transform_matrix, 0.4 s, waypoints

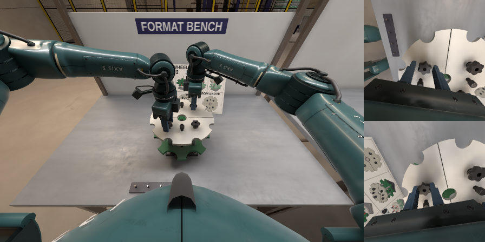R 546 -53 211, 0 0 -100, -99 11 0, 28. L 429 51 210, 0 0 -100, 97 -24 0, 42. Base. Head 0 45. Camera 111 0 543, 71 0 -71, 0 -100 0
right matrix: -0.106 -0.994 -0.003 0.546 -0.994 0.106 0.001 -0.053 -0.001 0.003 -1.000 0.211; gripper: 0.028
left matrix: 0.241 0.971 0.002 0.429 0.971 -0.241 -0.003 0.051 -0.003 0.002 -1.000 0.210; gripper: 0.042
base: 0.000 0.000 0.000
head: 0.000 0.785

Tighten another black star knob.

right matrix: -0.105 -0.995 -0.003 0.546 -0.995 0.105 0.001 -0.052 -0.001 0.003 -1.000 0.211; gripper: 0.043
left matrix: 0.239 0.971 0.001 0.429 0.971 -0.239 -0.003 0.052 -0.003 0.002 -1.000 0.210; gripper: 0.002
head: -0.001 0.782
